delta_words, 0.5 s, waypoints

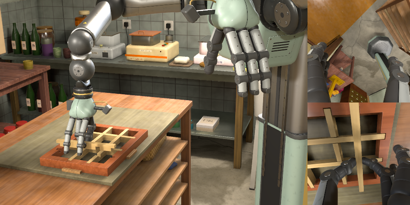R -228 552 1302, -1 100 -7, -35 -7 -94, 6, tips 0 -12 143, 23 78 145, 0 11 145, -23 78 145. L 132 205 773, 0 100 0, -39 0 92, 126, tips 0 76 145, 23 -74 147, 0 -74 147, -23 -74 147. Base. Camera 628, -1 31 95, 100 2 0

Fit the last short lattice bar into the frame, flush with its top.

R left 2 down 7 near 3 tipaway 0 close 6t500527485i500499500m500461473r500500500 L away 1 tipaway 0 B500500500
